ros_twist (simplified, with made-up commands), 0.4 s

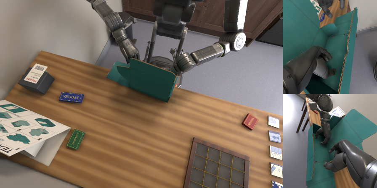R 393 -124 931, 15 17 -97, 58 78 23, 24, tips 15 20 124, 15 74 125, 7 44 74, -10 40 66, -21 39 60. L 442 35 837, 0 0 -100, -56 83 0, 36, tips 16 -20 124, 21 -70 125, 4 -71 125, -13 -73 122, -27 -75 109. Base. Camera 852 40 1590, -40 -10 -91, -28 96 1

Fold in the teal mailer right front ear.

right_twist: {linear: {x: -0.016, y: -0.036, z: 0.017}, angular: {x: 0.26, y: 0.35, z: -0.39}}
right_gripper: {position: 0.031}
right_thumb: {thumb_x: 0.000, thumb_y: -0.014, thumb_z: 0.000}
right_index: {index_x: 0.000, index_y: 0.012, index_z: 0.000}
right_middle: {middle_x: 0.000, middle_y: 0.000, middle_z: 0.000}
right_ring: {ring_x: 0.000, ring_y: 0.000, ring_z: 0.000}
right_little: {little_x: 0.000, little_y: 0.000, little_z: 0.000}
left_twist: {linear: {x: 0.000, y: 0.000, z: 0.000}, angular: {x: 0.00, y: 0.00, z: 0.00}}
left_gripper: {position: 0.032}
left_thumb: {thumb_x: 0.000, thumb_y: 0.000, thumb_z: 0.000}
left_index: {index_x: 0.000, index_y: 0.000, index_z: 0.000}
left_middle: {middle_x: 0.000, middle_y: 0.000, middle_z: 0.000}
left_ring: {ring_x: 0.000, ring_y: 0.000, ring_z: 0.000}
left_little: {little_x: 0.000, little_y: 0.000, little_z: 0.000}
cmd_vel: {linear: {x: 0.000, y: 0.000}, angular: {z: 0.000}}
